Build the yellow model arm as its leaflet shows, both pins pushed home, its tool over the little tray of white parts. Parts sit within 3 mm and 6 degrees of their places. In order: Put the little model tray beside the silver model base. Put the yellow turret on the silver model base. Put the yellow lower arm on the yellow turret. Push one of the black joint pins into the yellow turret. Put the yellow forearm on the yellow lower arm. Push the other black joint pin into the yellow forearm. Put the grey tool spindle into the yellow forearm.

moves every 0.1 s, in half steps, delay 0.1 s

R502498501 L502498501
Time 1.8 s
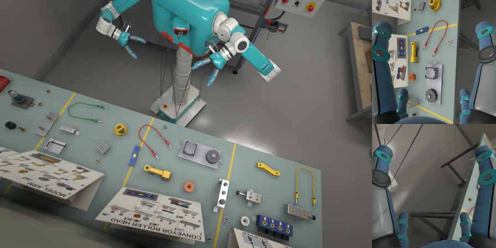C565 R447712476584552483479503402126t500427623i572500623m500572623r428500623e394709551 L534677404432565467464509593126t500573623i573500623m500427623r427500623e628687425

R502492501 L502492501
R502480501e502484501 L502480501e493492495
R499464502e502468501 L499464502e489480495
R499454502e502458501 L499452502e492466494
R501446503e501456498 L501446503e492458492
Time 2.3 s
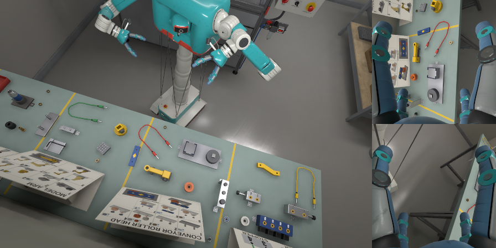C565 R447706475584552483479503402126t500427623i572500623m500572623r428500623e394705551 L534672404432565467464509593126t500573623i573500623m500427623r427500623e626684424

R502448501e501456498 L502448501e493460495
R500452500e501458498 L500452500e495460496
R500456500e500460500 L500456500e496464498
R502458501e502462501 L501460503e498466499
R501462503e502464501 L501462503e497470501
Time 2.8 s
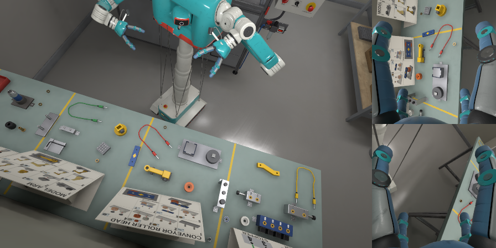C565 R447693475584552483479503402126t500427623i572500623m500572623r428500623e394693551 L534659404432565467464509593126t500573623i573500623m500427623r427500623e625673423

R501470503e505468504 L502470501e497478503
hold
hold
hold
R500494500 L500494500
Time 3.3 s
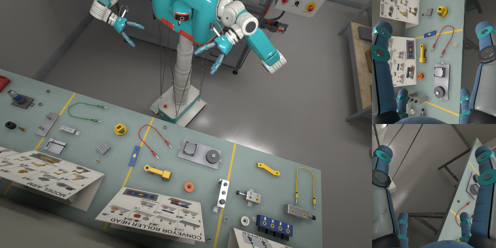C565 R447689476584552483479503402126t500427623i572500623m500572623r428500623e395687551 L534655404432565467464509593126t500573623i573500623m500427623r427500623e624668423

hold
L501496503
L498496504502502501500
L492498508503506503500
L485498515507510505500e498502499
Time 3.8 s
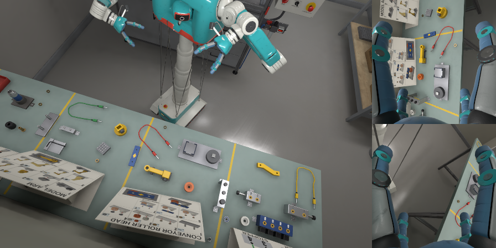C565 R447689476584552483479503402126t500427623i572500623m500572623r428500623e395687551 L534654405431565468465508593126t500573623i573500623m500427623r427500623e624668423

L475496524509514508500e499498497
L466494534514520513500e497498497
L461492542521526518500e493500495
L456486549526528522500e493498495
L454480552528530525500e490500493
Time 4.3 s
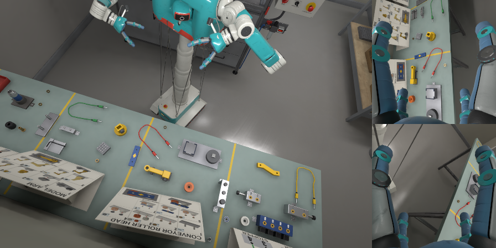C565 R447689476584552483479503402126t500427623i572500623m500572623r428500623e395687551 L525653414420559491482492598126t500573623i573500623m500427623r427500623e623668422

L453470554535530530500e488500493
L454460552541528532500e493500491
L457450545546524535500e489498489
L460440533553518538500e489500491
L461432514559512540500e489500491
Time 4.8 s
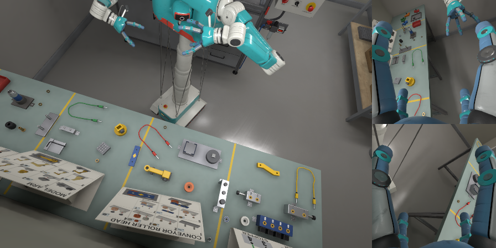C565 R447689476584552483479503402126t500427623i572500623m500572623r428500623e395687551 L512642428409529530514455588126t500573623i573500623m500427623r427500623e621667420

L465432491564504538500e487500490
L466438466568494535500e489500491
L465448439572484530500e489500491
L466466412575476523500e487500490
L468492391576468515500e489498491
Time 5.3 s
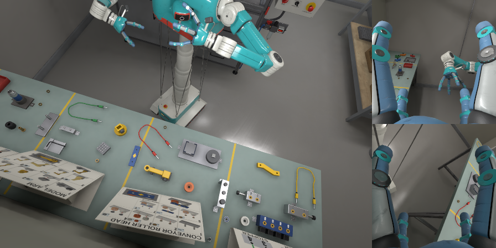C565 R447689476584552483479503402126t500427623i572500623m500572623r428500623e395686551 L502625419406478527532418547126t500573623i573500623m500427623r427500623e617666417

L470526376576460506500e491498492
L476558368573454496500e491496492
L484592369573450485500e491496492
L495622378571450476500e491494492
L510646395569450466500e492494492
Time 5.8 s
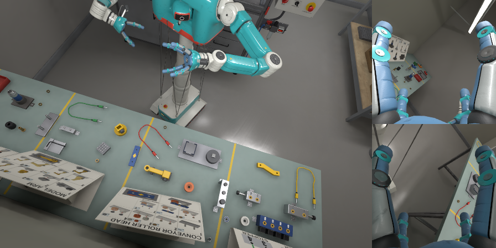C565 R447689475584552483479503402126t500427623i572500623m500572623r428500623e395686551 L494641383406482470521403493126t500573623i573500623m500427623r427500623e614665414

L526662418563452459500e494492493
L539668443559456453500e492494492
L553664466555462452500e492496494
L564656488554466449500e494492493
L569642505550472449500e492492492
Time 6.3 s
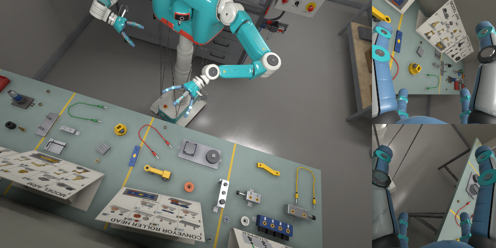C565 R447689475584552483479503402126t500427623i572500623m500572623r428500623e395686551 L504687365431543442496418443126t500573623i573500623m500427623r427500623e612664412

L572624520544476451500
L573604529538480455500
L570584534535486458500
L563566535531488463500
L554550532526490470500
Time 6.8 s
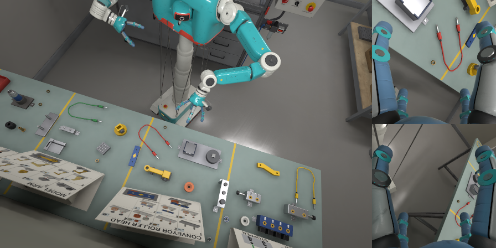C565 R447689475584552483479503402126t500427623i572500623m500572623r428500623e395687551 L524719372469585458480451415126t500573623i573500623m500427623r427500623e611662411

L543536527521494476500
L533524520514496482500
L518512514508498491500
hold
L501498503
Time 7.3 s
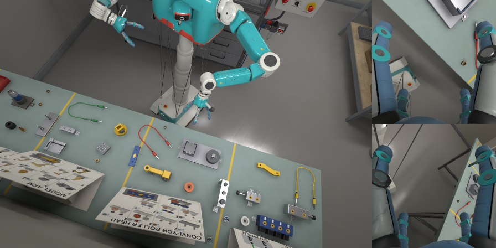C565 R447689475584552483479503402126t500427623i572500623m500572623r428500623e395687551 L534727377486594469477467408126t500573623i573500623m500427623r427500623e610662411

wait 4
L502496501
L502494501
hold
hold
hold
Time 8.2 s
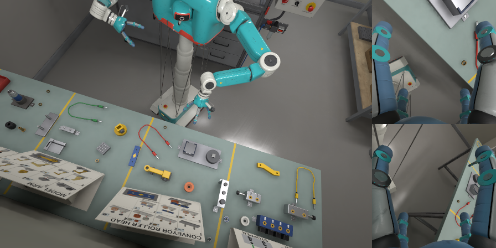C565 R447689476584552483479503402126t500427623i572500623m500572623r428500623e395687551 L534727377486594469477467408126t500573623i573500623m500427623r427500623e610662411

B502500499
B509500493
B519500484
B530499474
B541499465
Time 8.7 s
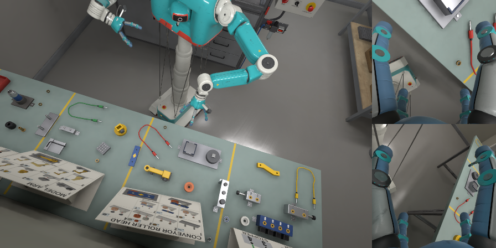C565 R442688473583552481476503403126t500427623i572500623m500572623r428500623e392687550 L527726373485594470475467409126t500573623i573500623m500427623r427500623e606662406

L496500498 B550498458
L496500498 B556497453
B562496452
B566495453
B566494455
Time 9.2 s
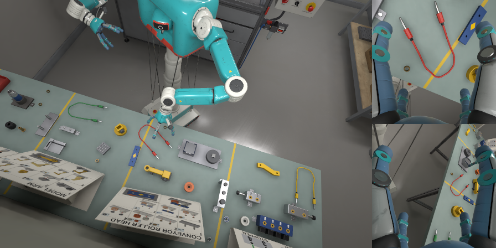C565 R414688465579552467460503409126t500427623i572500623m500572623r428500623e379687549 L479727352480594473460467415126t500573623i573500623m500427623r427500623e566662373

B563493459
B559492470
B552491481
L504496502 B544491488
L508494501 B536490496
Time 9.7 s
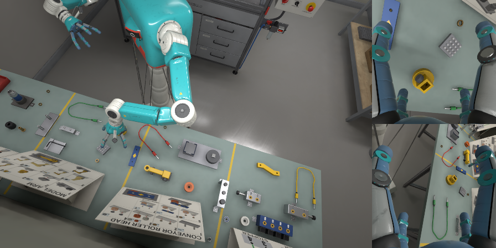C565 R383689462571551452442504418126t500427623i572500623m500572623r428500623e366687552 L424727338475594477443467424126t500573623i573500623m500427623r427500623e513662341

B525489505
L507496503 B514489513
hold
hold
hold
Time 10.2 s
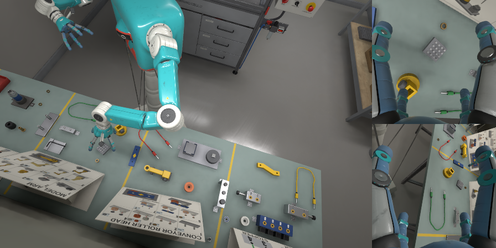C565 R376689459570552451442503419126t500427623i572500623m500572623r428500623e358687550 L416727334475594478443467425126t500573623i573500623m500427623r427500623e499662334

hold
hold
hold
L504496502
hold
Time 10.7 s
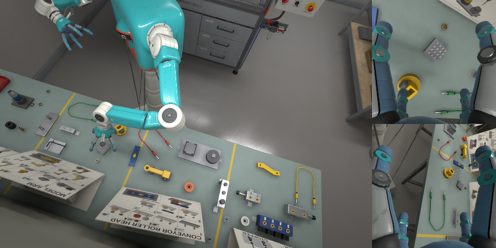C565 R376689459571552452442503419126t500427623i572500623m500572623r428500623e357687549 L417727334475594477443467425126t500573623i573500623m500427623r427500623e500662335

hold
L492516503t500498500i498500500m500502500r502500500 B500500500
L484536506502500501500t500490500i490500500m500510500r510500500
L472556510503500499500t500488500i488500500m500512500r512500500
L464568513503500499500t500489500i489500500m500511500r511500500
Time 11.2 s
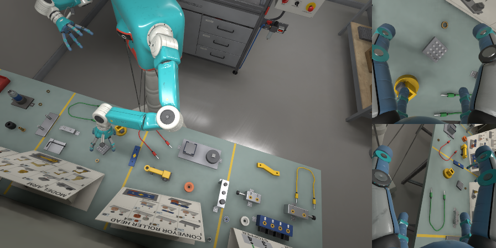C565 R376689459571552452442503419126t500427623i572500623m500572623r428500623e357687549 L414732335475594478443467424120t500567624i566500624m500434624r434500624e498665335

L460572518503500499500t500493500i489500500m500511500r511500500
L464568517t500494500i489500500m500511500r511500500
L476556511t500495500i489500500m500511500r511500500
L488540502500500500500t500495500i496500500m500504500r504500500
L498520499t500494500i496500500m500504500r504500500
